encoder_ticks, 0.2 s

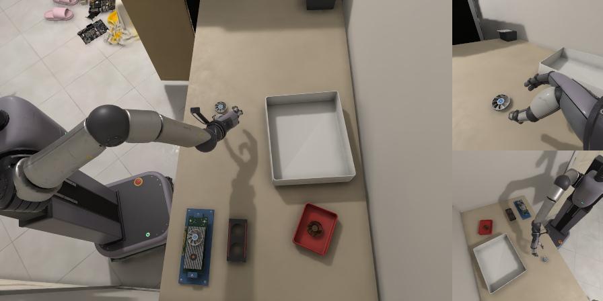R joints 116 -6 2 84 -67 36 97, 599 26 64, -5 70 -71, 100 5 -2, 59, tips 13 4 105, 19 74 105, 5 75 106, -8 34 55. Torso joints 744. Base. Camera 540 -505 948, 2 41 -91, 95 -29 -10
3373,1976,2071,3006,1286,2452,3152,59,13,4,105,19,74,105,5,75,106,-8,34,55,744,0,0,2048

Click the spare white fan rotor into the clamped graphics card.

3326,1952,2102,2957,1303,2462,3136,59,13,3,104,20,74,105,5,75,105,-8,34,55,744,0,0,2048
